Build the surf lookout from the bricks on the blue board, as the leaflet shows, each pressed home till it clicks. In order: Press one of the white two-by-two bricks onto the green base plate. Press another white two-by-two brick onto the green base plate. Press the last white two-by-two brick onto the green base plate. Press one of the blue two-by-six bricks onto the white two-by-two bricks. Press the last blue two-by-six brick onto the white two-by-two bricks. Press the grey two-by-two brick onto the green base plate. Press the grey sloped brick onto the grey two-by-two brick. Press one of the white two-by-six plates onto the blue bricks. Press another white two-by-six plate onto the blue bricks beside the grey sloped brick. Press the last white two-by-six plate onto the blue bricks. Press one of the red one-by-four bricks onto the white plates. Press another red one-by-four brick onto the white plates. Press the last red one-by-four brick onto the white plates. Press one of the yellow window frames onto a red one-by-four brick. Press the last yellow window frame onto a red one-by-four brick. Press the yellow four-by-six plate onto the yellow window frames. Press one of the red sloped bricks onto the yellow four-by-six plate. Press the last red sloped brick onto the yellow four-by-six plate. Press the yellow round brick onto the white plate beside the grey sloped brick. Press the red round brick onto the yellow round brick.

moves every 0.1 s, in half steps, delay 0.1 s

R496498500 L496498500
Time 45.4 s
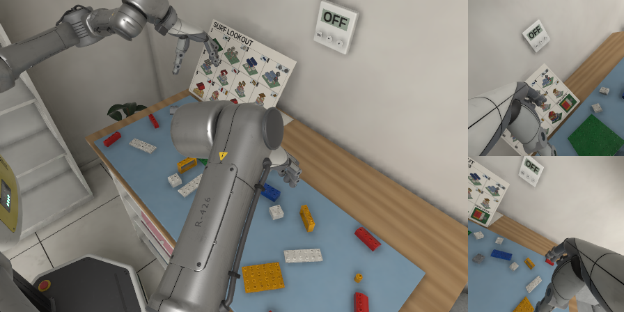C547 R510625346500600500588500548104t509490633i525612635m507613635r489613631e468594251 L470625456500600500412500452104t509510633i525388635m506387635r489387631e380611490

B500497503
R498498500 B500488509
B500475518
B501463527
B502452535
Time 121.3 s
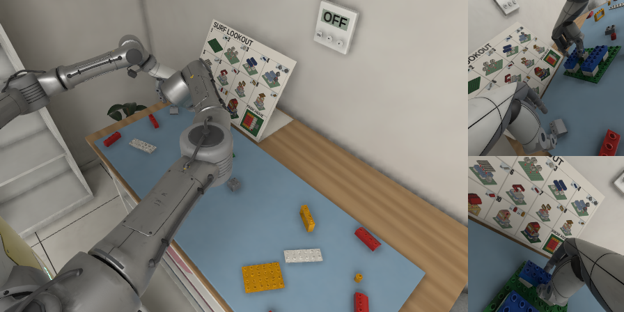C547 R481681451500600500587500550014t515530634i516571635m507549568r489546560e484614355 L441682491500600500400500493028t514480634i516419636m507453580r489456571e345638439

Rt501529490
R500498496502502500500t501529490
R503500490502510500500t501529490
R505502486502514498500t501529490
R505502488502514498500t501529490
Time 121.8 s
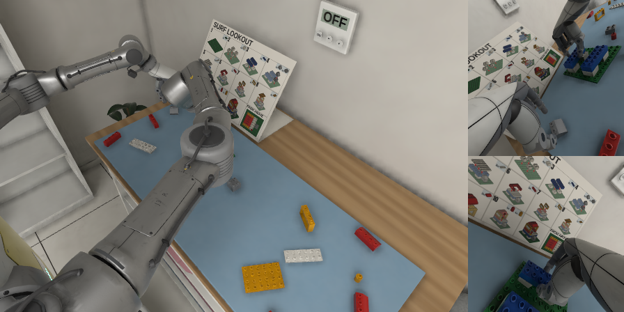C547 R481682450501600501589499545014t515530634i516571635m507549568r489546560e484614355 L440682491500600500400500493028t514480634i516419636m507453580r489456571e345638439

R505502490502510500500t501529490
R503502492502506500500t501529490
R500504494t501529490
Rt501529490
R496500498t501529490
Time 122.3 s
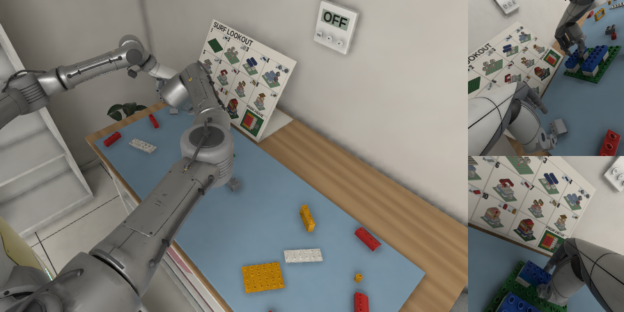C547 R482683450501600502592498540014t515530634i516571635m507549568r489546560e484615355 L440682491500600500400500493028t514480634i516419636m507453580r489456571e345638439

R498500496t501529490
R500498494t501529490
R502498494t501529490
R504500496t501529490
R502498498t501529490
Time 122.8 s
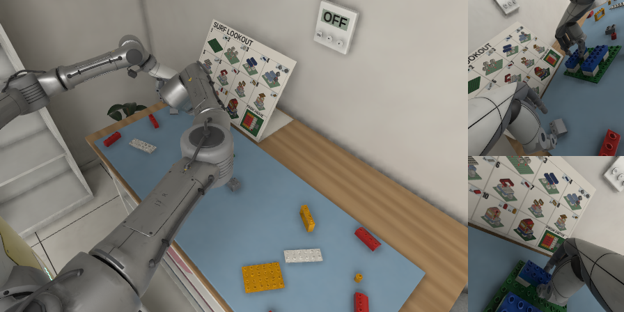C547 R482683450501600502592498540014t515530634i516571635m507549568r489546560e485615355 L440682491500600500400500493028t514480634i516419636m507453580r489456571e345638439

R500500500t501529490i505472489
R498508498t501529490
R498514496t500529490
R498522496t500529490
R500526496t500529490
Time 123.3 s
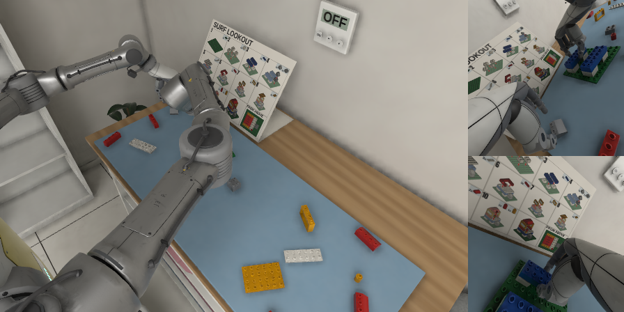C547 R482684450501600503592498540014t515530634i516571635m507549568r489546560e484615356 L440682491500600500400500493028t514480634i516419636m507453580r489456571e346638439

R500526496t503529490
Rt503529490
Rt503529489
Rt503529489
R498516496t502519494i503481494
R498506496t500505499i500495499
R498498498t500499500i500501500
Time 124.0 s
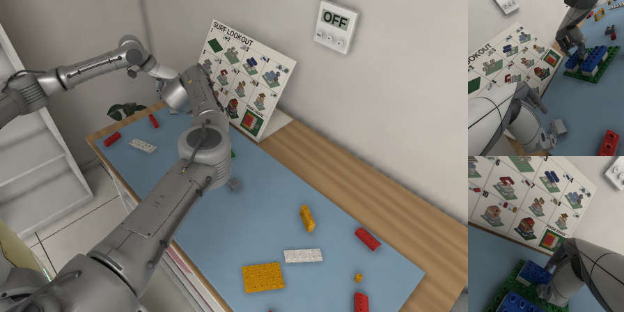C547 R482685450501600502592498540015t515529633i516572635m507549568r489546560e484616356 L440682491500600500400500493028t514480634i516419636m507453580r489456571e346638439

Rt500499500
R498498496t500499500i500501500
Ri500501500
Rt499497500i500503500
Rt499492500i501508500m500499505r500498505
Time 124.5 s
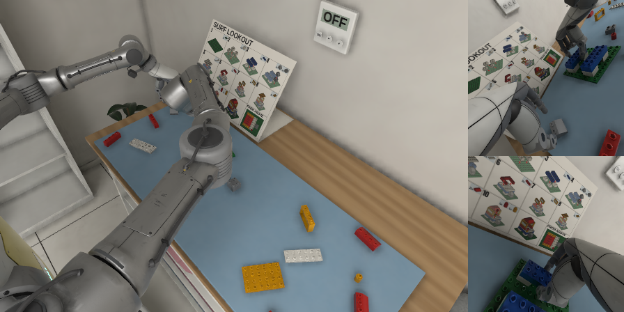C547 R482685450501600502592498540019t515527634i516575635m507549568r489546560e484616356 L440682491500600500400500493028t514480634i516419636m507453580r489456571e345638439

Rt499493500m500499506r500497507
Ri500504500m500500506r500498507
R502494494m500500506r500500506
R505480482500498500500m500500506r500500504
R511470465500496500500m500499505
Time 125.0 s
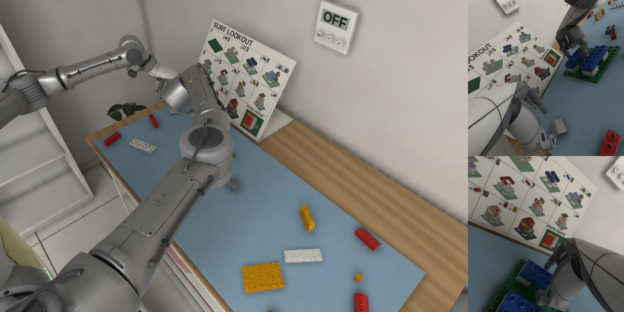C547 R482683449501600502591498541028t514520633i516581635m507548577r489544570e486615355 L440682491500600500400500493028t514480634i516419636m507453580r489456571e345638439

R521466437500494500500
R530472412498492502500e591488440
R536480394498490502500
R536490388498488502500
R536498386496486502500
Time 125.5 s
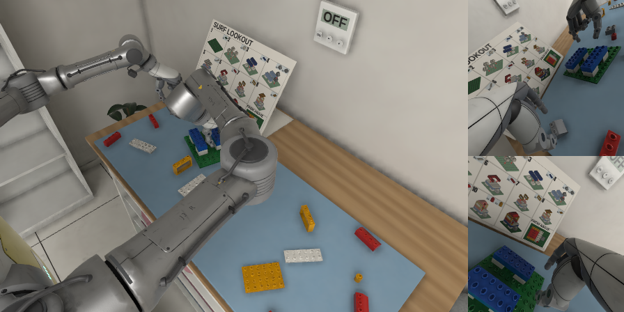C547 R489678427501600503588498548028t514520633i516581635m507547580r489543571e509610338 L441682491500600500400500493028t514480634i516419636m507453580r489456571e346637439

R536502388496488502500
R536508392496488500500
R531512404496490500500
R523514427496492502500
R515510453
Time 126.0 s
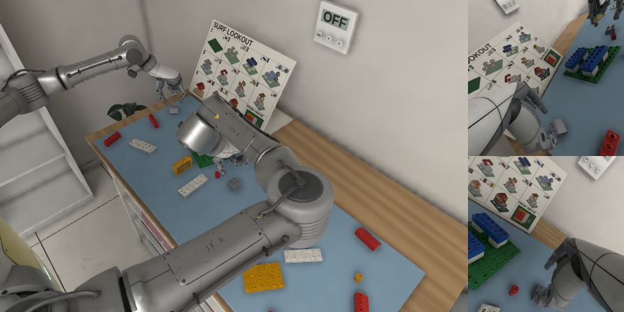C547 R497680403501600501583499556028t514520633i516581635m507547580r489543571e525608318 L441682491500600500400500493028t514480634i516419636m507453580r489456571e346637439

R508506476
hold
hold
R500498496
R500504496
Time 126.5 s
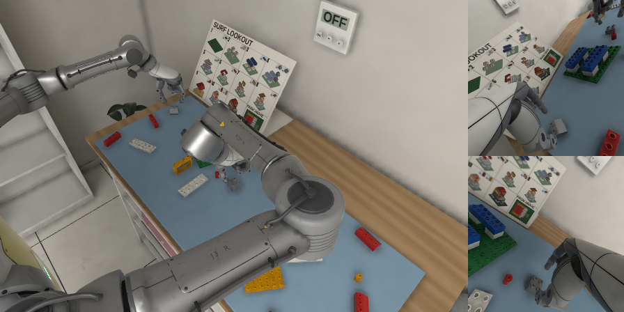C547 R498681400500600500582500557028t514520633i516581635m507547580r489543571e526608316 L441682491500600500400500493028t514480634i516419636m507453580r489456571e346637439

R500522496500498500500
R500538496t500501500i500499500
R500542496t501505501i500495501
R500534498t501508501i500496501
R500518498t501504500i500495500
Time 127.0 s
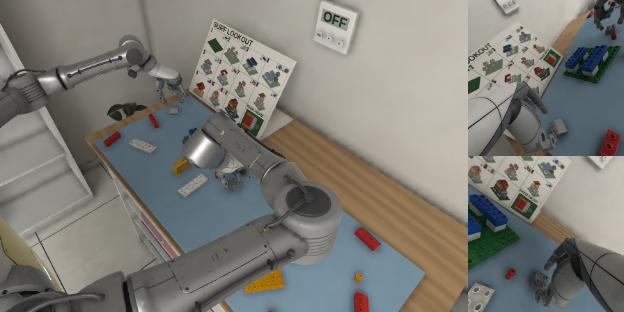C547 R498689400500600500582500557022t514524634i516578636m507547580r489543571e525613316 L441682491500600500400500493028t514480634i516419636m507453580r489456571e346637439

Rt501504500i500494500
Rt500503499i500494499
Rt500499500i500498500
Rt500501500i500496499
Rt501513497i502485496m500500498r500500499
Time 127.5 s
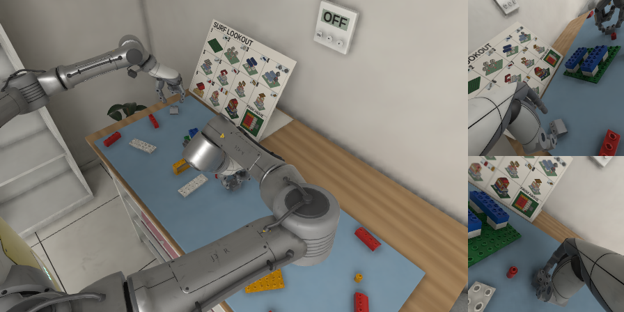C547 R498690400500600500582500557017t515526634i516573636m507547580r489543571e525613316 L440682491500600500400500493028t514480634i516419636m507453580r489456571e346637439

Rt502525493i504475492m500500496r500500497
R500494498t503531489i505471488
R498478502t503530490m500500497r500500497
R493464512500502500500t503530489m500500497r500500497
R482462531500506500500t503530489i502471488m500500497r500500497
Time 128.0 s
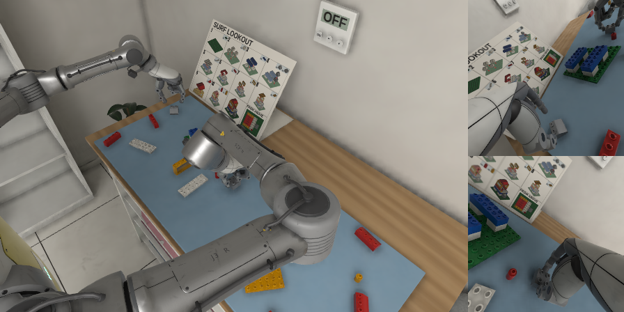C547 R498686401500600500582500557013t515529634i519570635m507547575r489543567e525611317 L441682491500600500400500493028t514480634i516419636m507453580r489456571e346637439

R470468550500510500500t503530489m500500497r500501497
R465480562500512500500t503529490m500500497r500501497
R463490566500514498500t504529490i489472487m500500497r500501497
R456496575500514498500
R454500581502516500500t506529489i490471486m500501497r500501498
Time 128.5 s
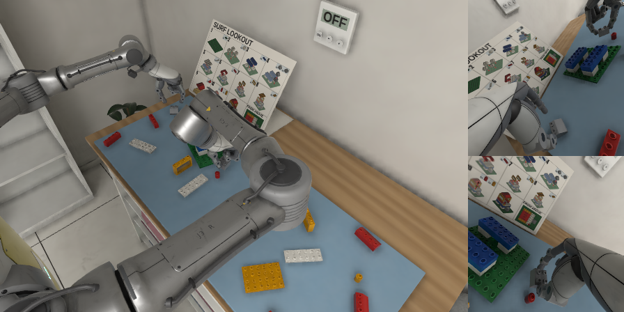C547 R489682418500600499588500548013t515529634i523570635m507547570r489545562e513611334 L441682491500600500400500493028t514480634i516419636m507453580r489456571e346637439

R456506575502514500500t507530490i499471488
R466510560502512500500t508530489r500501499
R479516535t508530489i503472488m500501499r500501499
R493520512t508530489i505472489
R500512500502502498500t508530489i503471488
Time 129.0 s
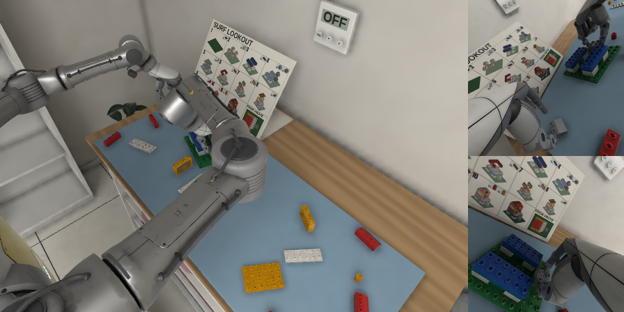C547 R482686431500600499592501540014t515529634i522570636m507549568r489546560e500614346 L440682491500600500400500493028t514480634i516419636m507453580r489456571e346637439

Rt508529489i499470487
R498498498t508530490i504472489
R500498496502498500500t508530490
R500498496t508529489i502471488
Rt508530489i505472489
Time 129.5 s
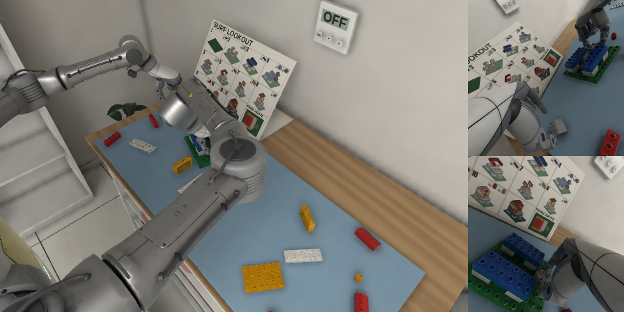C547 R482686431500600500592500540014t515529634i516570635m507549567r489546560e500614346 L440682491500600500400500493028t514480634i516419636m507453580r489456571e346637439

R500500498t508530489
R500502502498500500500t508530489
R500504504t508530489
R498504502t508530489
R500504498500500500500t508530489
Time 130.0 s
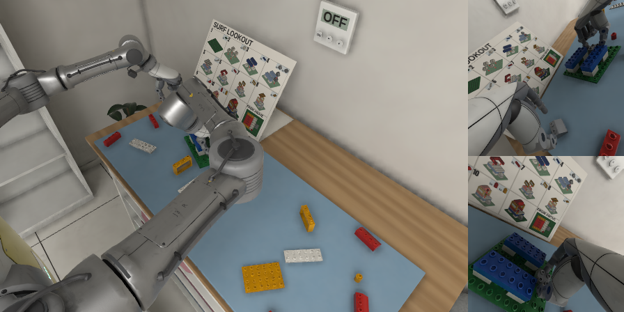C547 R482687432500600499592500540014t515529634i516570635m507549567r489546560e498615347 L440682491500600500400500493028t514480634i516419636m507453580r489456571e346637439

R502500498t508530489
R502498500t508530489
R498498498t508530489
Rt508530489
R498498494t508530489
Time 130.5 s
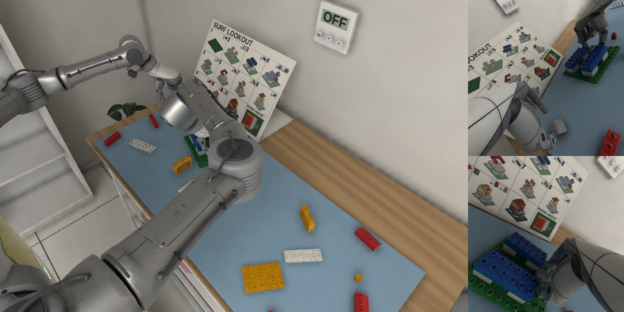C547 R481688432500600499592500540014t515529634i516570635m507549567r489546560e498615347 L441682491500600500400500493028t514480634i516419636m507453580r489456571e346637439

R500498494t508530489
R502498494t508530490
R504500496t508530490
R502506498t508530489
R500512498t508530489
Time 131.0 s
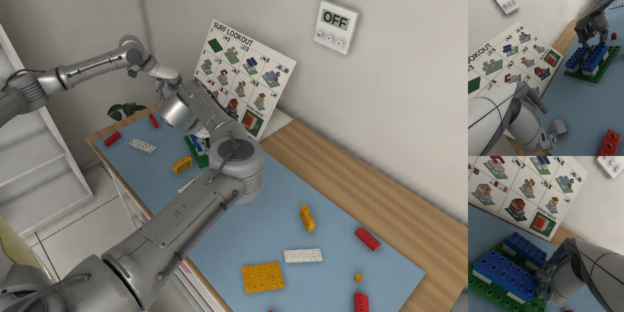C547 R482688432500600499592500540014t515529634i516570635m507549567r489546560e498615347 L440682491500600500400500493028t514480634i516419636m507453580r489456571e346637439

R500518498t508530489e494522502
R500520498t508530490
R500516498t508530489
Rt508530489
Rt508530489
Rt503529490i505471488
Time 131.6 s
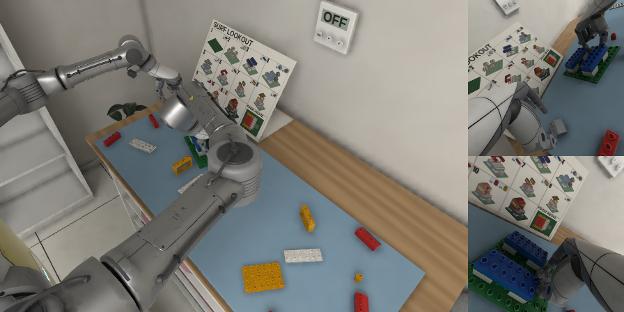C547 R482689432500600499592500540014t515529633i517570635m507549567r489546560e498617347 L440682491500600500400500493028t514480634i516419636m507453580r489456571e346637439

R500512498t502520495i503480494 L502504498
R498506498t501505499i500495499 L502522498
R498500498t500499500i499500500 L502538498t500499501i500503500
R498498496i500501500 L500542498t501495501i500505500
Ri500501500 L498532496t501496500i500505500
Rt500500499 L498516494t501495500i500505500
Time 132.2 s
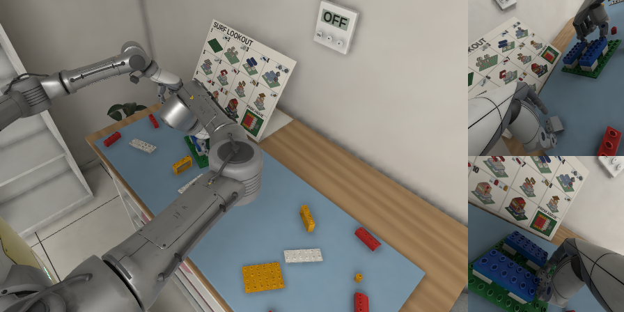C547 R482689432500600499592500540018t515527634i517572635m507549567r489546560e498617347 L441690492500600500400500493024t514477634i517422636m507453580r489456571e346641438

Rt500497500i500503500 Lt501495500i500505500
Rt499494500i500507500m500499505r500498504
Rt500497501i500504500r500498505 Lt501496500i500505500
Rt499496501i499505500m500500506r500499506 Lt500499500i500502500
Ri500503500m499500506r500499506 Lt501487496i501513496m500500499r500500499
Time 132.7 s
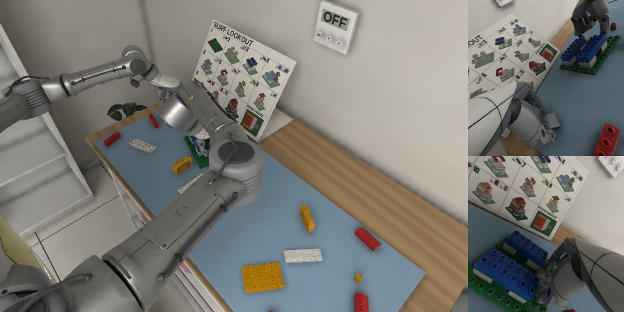C547 R482689432500600499592500540024t514522634i517578635m507548572r489544564e498617347 L441691491500600500400500493016t515472635i517427636m507453580r489456571e346641438

Rt500498500m499500506r500499505 Lt502476492i503524491m500500496r500500497
Ri500501500m500499505r500499504 Lt503469489i505530488
Lt503470489m500500497r500500497
R500492496 L500490496t503470489m500500497r500500497
R502474496m500500501 L500474496t503471490i494529488m500500497r500500497
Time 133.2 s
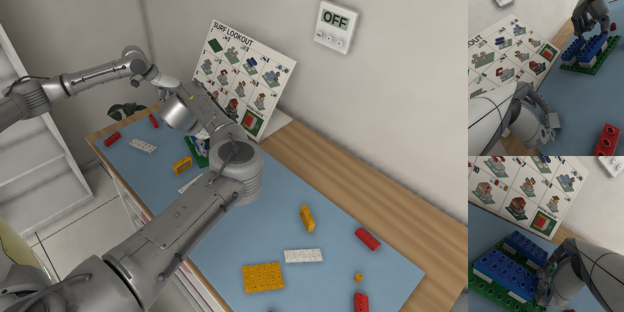C547 R482689432500600499592500540028t514520634i516581635m507547579r489543571e498616347 L441691491500600500400500493012t515469633i529430635m507453576r489456568e346641438

R511454491 L507458488500496500500t504471489m500500497r500500497
R530438474 L521454465500490500500t505471489i491529487m500500497r500499497
R549430457 L538458441500482500500
R564424446 L552462422500478500500t507470489m500500497r500499497
R568422443 L561464410500476500500t507469489i503528489m500499497
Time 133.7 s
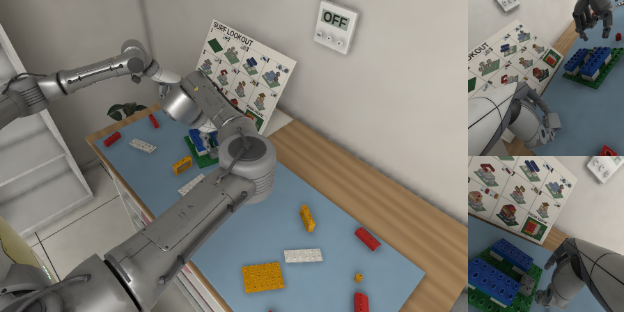C547 R489675426501600499592500540028t514520634i516581635m507547580r489543571e508606339 L446681483500600500401500483013t515471634i516430635m507453571r489455563e345640438

R570422441e557462438 L563466406500476500500t508469489i505527490r500499498
R570422441 L563466404500478500500t508469489
R570424441500500502500 L565470404500480500500
R570428441 L565476402500482500500
R570434441500500500500 L565486402500486500500t507470489i503529488m500499499r500499499
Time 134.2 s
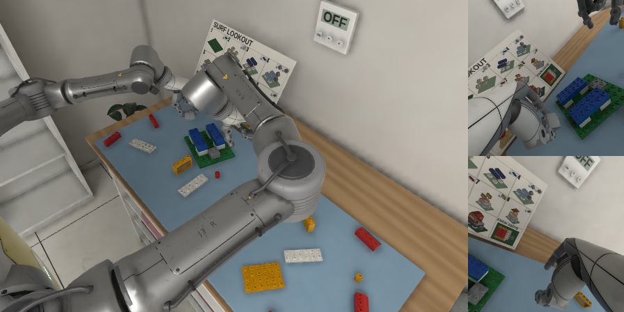C547 R507656412500600500592500540028t514520634i516581635m507547580r489543571e522595320 L462673460500600500407500464013t515470634i518429636m507452568r489454561e355644437

R566442445 L565492402500488500500t507470489
R551458458 L565500402500490500500t508470489
R532474472 L561508410500492500500t507470489
R513488487 L547524429t507470489
R502496494 L530538452t507470489e533522482
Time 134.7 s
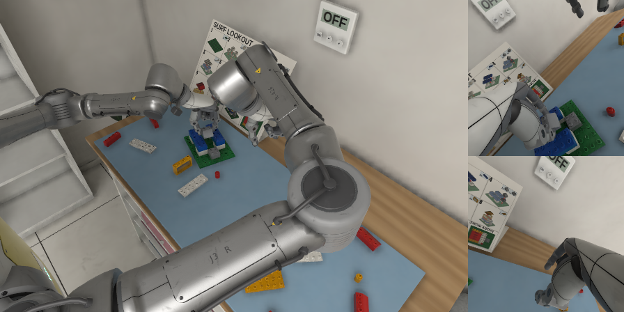C547 R520645401500600500592500540028t514520634i516581635m507547580r489543571e528590309 L479673436500600500411500455014t515470634i518429635m507451567r489453560e372650432

R498498498 L514544477t507470489
L503538492t508470489
L498522498t508470489
Lt508470489
Lt508470489
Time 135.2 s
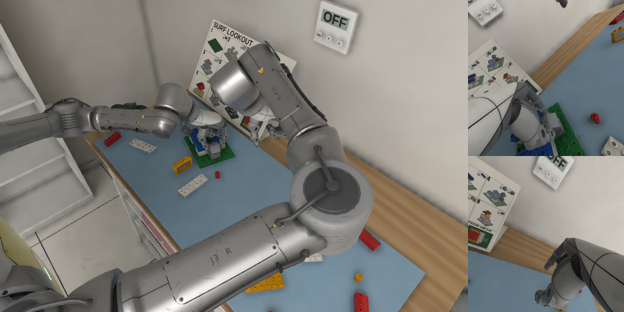C547 R520645401500600500592500540028t514520634i516581635m507547580r489543571e528590308 L482682431500600500411500455014t515470634i518429635m507451567r489453560e373654430

Lt508470489
L498498500500498500500t508470489
L496500504502494500500t508470489
L494504504504494500500t508470489
L496506502504496500500t508470489
L498504500t508470489
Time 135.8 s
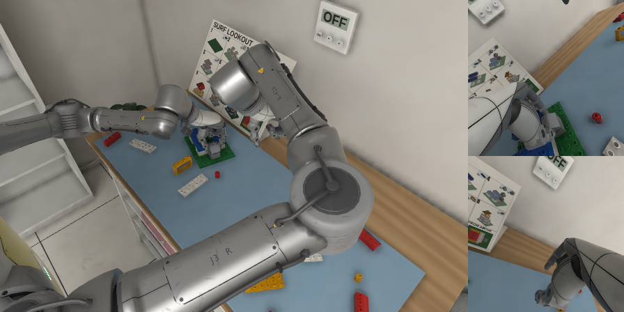C547 R520645401500600500592500540028t514520634i516581635m507547580r489543571e528590308 L481683432500600502412500453014t515470634i518429635m507451567r489453560e373655430

L500502498t508470489
L500500498t508470489
L500498500t508470489
L498498502t508470489
L496498500t508470489
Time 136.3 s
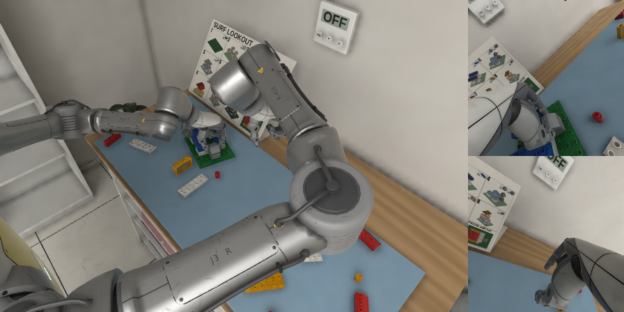C547 R520645401500600500592500540028t514520634i516581635m507547580r489543571e528590308 L481684433500600502412501452014t515470634i518429635m507451567r489453560e373655429

L494498498t508470489
L496498496t508470489
L500500496t508470489
L500504496t508470489
L500510498t509470489
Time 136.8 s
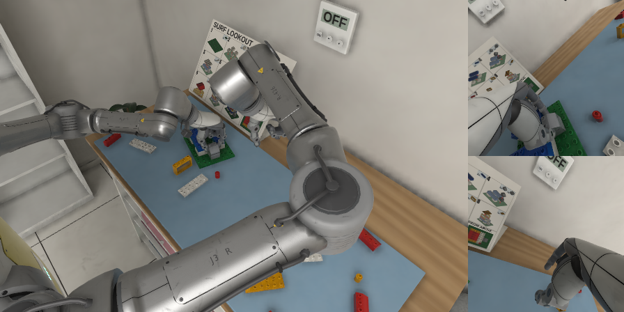C547 R520645401500600500592500540028t514520634i516581635m507547580r489543571e528590308 L481684432500600502412501452014t515470634i518429635m507451567r489453560e373655429

L500518500t509470489
L500522500t509470489i503528489
Lt509470489
Lt509469489
Lt509469489i505527490
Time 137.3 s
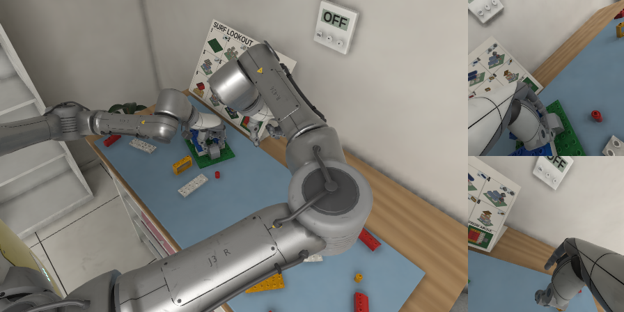C547 R520645400500600500592500540028t514520634i516581635m507547580r489543571e528590309 L481685432500600503412501453014t515471634i516430635m507451567r489453560e373656429

Lt509469489
Ri500501500 Lt509469489
Rt499495501i500506501 Lt509469489
Rt498486502i500517502 Lt509469489i503527489
Rt496479501i500522501 Lt509469489
Rt496476498i500520498 Lt509469489
Ri500514497 L498514500t509469489i505526490
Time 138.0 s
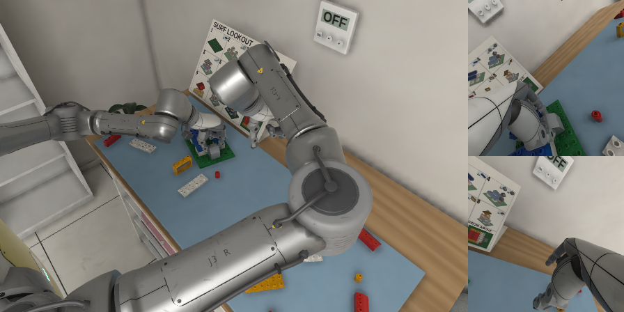C547 R520645401500600500592500540056t510502636i516602637m507547580r489543571e528590309 L481685432500600503412501452014t515471634i516430635m507451567r489453560e373656429

Lt509469489
Lt509469489
Lt509469489i503527489
L498512498t506479494i501518494
L500504498t501495499i499505499
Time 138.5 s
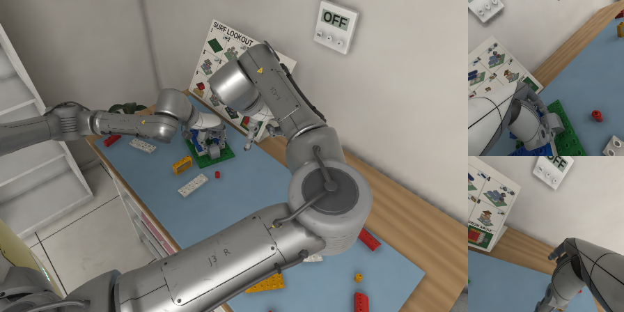C547 R520645401500600500592500540073t509490633i516612634m507547580r489543571e528590309 L481685432500600502412501452014t515471634i519429635m507451567r489453560e373656429

L500500498t500501500i500499500
L500498500t500501500
Li501499500
Lt500500499i500499500
Lt499503500i500497500
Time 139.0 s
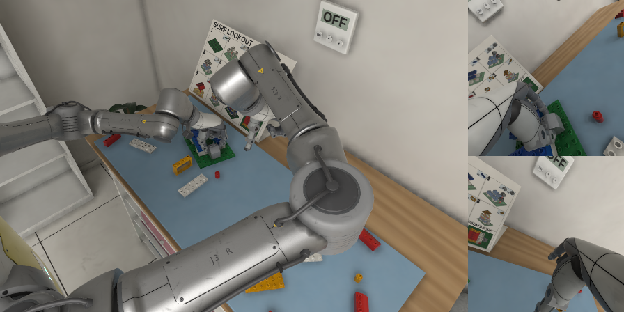C547 R520645401500600500592500540073t509490633i516612634m507547580r489543571e528590308 L481685433499600502412501452018t515473634i519427635m507451567r489453560e373656429

L498498498t499508500i499491500m500501505r500502505
Lm500501506
Lt499504500i498495500m500500506r500501506
Lm500500506r500501506
Lm500500506r500501506
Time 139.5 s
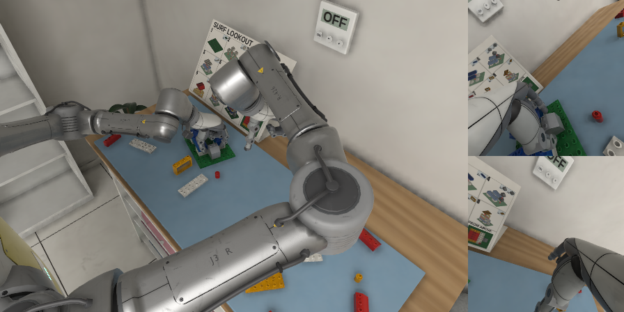C547 R520645401500600500592500540073t509490633i516612634m507547580r489543571e528590308 L481685432500600502412501452029t513481634i517418635m507452575r489455567e373656429

R500498496500502500500t500504501i500498501 L498492498m500501505
R503500490500510500500t501507500i500494501 L496472500t500499500
R505504480500518500500t501510500i500491501 L490452505500496500500
R508508471500526500500t501510500i500491500 L477444514500490500500m500500501
R513510463500534500500t502510500i500491500 L460448527500484500500
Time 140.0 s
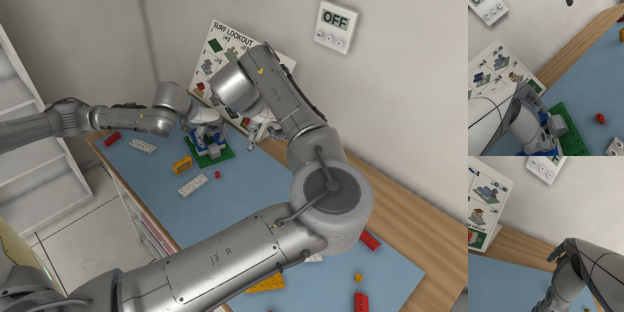C547 R521646397500600500596500529058t510501634i516602635m507547580r489543571e528590308 L479677434500600502414501449028t514480634i516418635m507453580r489456571e372652431

R515512459500540500500t502510496i500490498 L439454542498476500500
R513514457500540500500t502511493i500490495 L424464551498470500500e449482518
R513516457498540500500t502510490i500490492 L413468560500466500500
R513516457498540500500t502510492i500490490e496488506 L409470564500464500500
R513518459498540500500t502510495i501490493e491470507 L407470565498462500500
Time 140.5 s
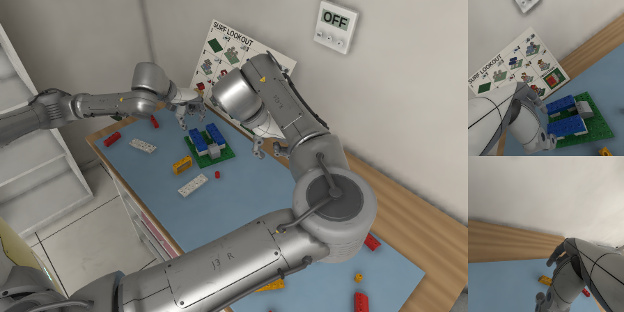C547 R525650387500600500600500494032t514518624i516585627m507547580r489543571e529591306 L460668448500600501430501428028t514480634i516418635m507453580r489456571e358648435

R513518459498540498500t501508498i501490497e492466503 L407472565498462500500
R515520457498540500500i501490500e492472503 L409476564498464502500
R517520457500540500500i500495500e492472503 L420482554500468502500
R517522457500540500500t501502500i501495500e492476503 L439488542500474502500
R515522457498540500500t501504500e496492506 L460494527500482502500
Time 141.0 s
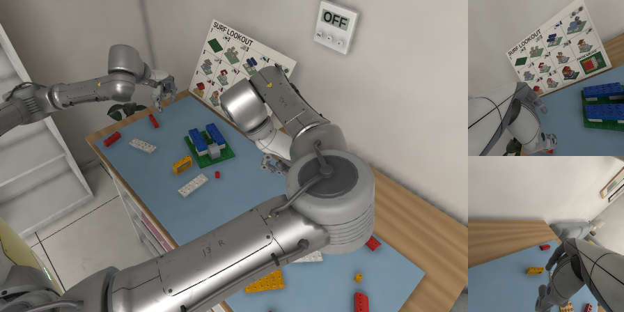C547 R529656376501600501591500459018t516526622i517573624m507547580r489543571e527582306 L439662463501600500454500411028t514480634i516418635m507453580r489456571e344645436

R515524457498540502500e500502502 L481498513
R517526457500540502500t501504500e500500500
R517528455500540500500i500496499m500500499
R515528457498538500500t500500501i500499500m499500500
R515530457498540500500t500501500i500501500e504512498
